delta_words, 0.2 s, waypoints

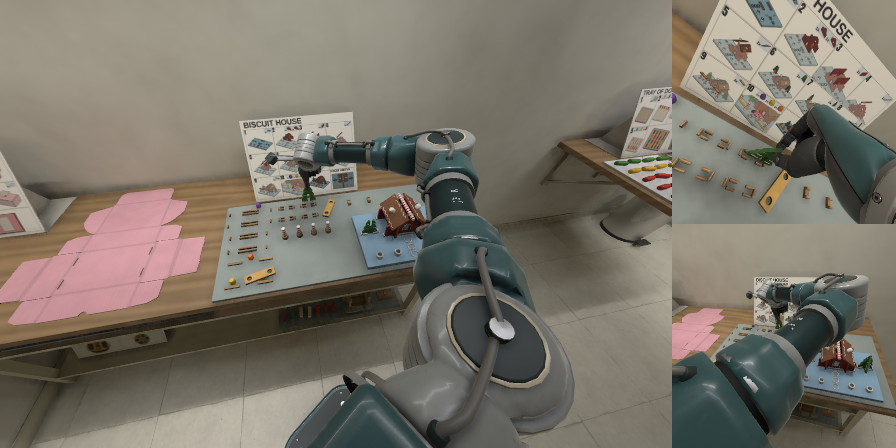R -102 505 630, -1 100 3, -14 -3 99, 0, tips 15 35 125, 16 53 126, 6 44 66, -10 41 59, -21 40 54. Base. Head -43 49. Camera 629, 0 75 66, 100 0 0

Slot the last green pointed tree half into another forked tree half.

R right 21 up 18 near 14 cw 8 open 1t501507498i501492497m500500500r500500500l500501499 E500500
